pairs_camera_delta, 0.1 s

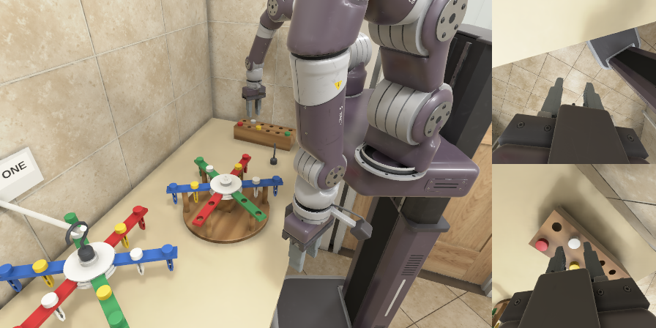R 34 -233 1319, -1 83 56, 87 -27 41, 34. L 115 185 580, 0 82 57, 72 -39 57, 38. Base. Camera 1465, 1 -83 -56

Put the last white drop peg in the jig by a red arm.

R: position x=+0 y=+16 z=+10 | L: position x=+0 y=+0 z=+0 rotation rx=+0.0 ry=+0.0 rz=+0.0 | base forward=+0 left=+0 turn_left=+0.0
